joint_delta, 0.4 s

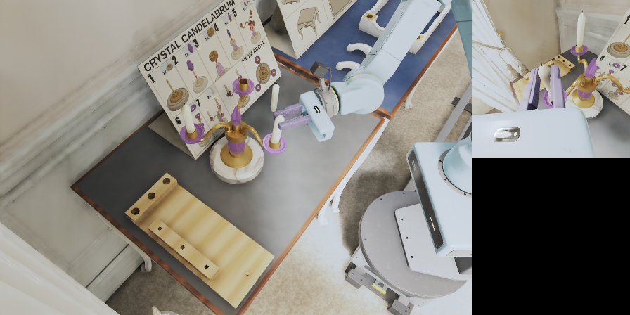R joints 60 41 74 129 6 -51 157, 614 25 267, 95 32 -5, 32 -95 4, 17. Torso joints 425. Camera 708 526 878, 0 -55 -84, -100 1 -1

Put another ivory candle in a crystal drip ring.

R502505504499503503491483
